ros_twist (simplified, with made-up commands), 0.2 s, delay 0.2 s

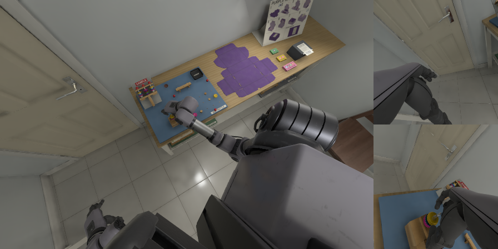R 427 -268 941, 0 0 -100, 99 12 0, 24, tips 16 19 109, 23 73 110, 5 43 74, -11 40 66, -27 37 59. L 390 290 1015, 0 0 -100, -100 0 0, 96, tips 15 12 123, 26 -105 124, 5 -106 125, -16 -106 122, -40 -102 103. Base. Camera 187 -45 1710, 16 -27 -95, -86 -51 0

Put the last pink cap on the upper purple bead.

right_twist: {linear: {x: -0.005, y: -0.011, z: 0.054}, angular: {x: 0.00, y: 0.00, z: 0.00}}
right_gripper: {position: 0.024}
right_thumb: {thumb_x: 0.000, thumb_y: 0.000, thumb_z: 0.000}
right_index: {index_x: 0.000, index_y: 0.000, index_z: 0.000}
right_middle: {middle_x: 0.000, middle_y: 0.000, middle_z: 0.000}
right_ring: {ring_x: 0.000, ring_y: 0.000, ring_z: 0.000}
right_little: {little_x: 0.000, little_y: 0.000, little_z: 0.000}
left_twist: {linear: {x: 0.000, y: 0.000, z: 0.000}, angular: {x: 0.00, y: 0.00, z: 0.00}}
left_gripper: {position: 0.096}
left_thumb: {thumb_x: 0.000, thumb_y: 0.000, thumb_z: 0.000}
left_index: {index_x: 0.000, index_y: 0.000, index_z: 0.000}
left_middle: {middle_x: 0.000, middle_y: 0.000, middle_z: 0.000}
left_ring: {ring_x: 0.000, ring_y: 0.000, ring_z: 0.000}
left_little: {little_x: 0.000, little_y: 0.000, little_z: 0.000}
cmd_vel: {linear: {x: 0.000, y: 0.000}, angular: {z: 0.00}}
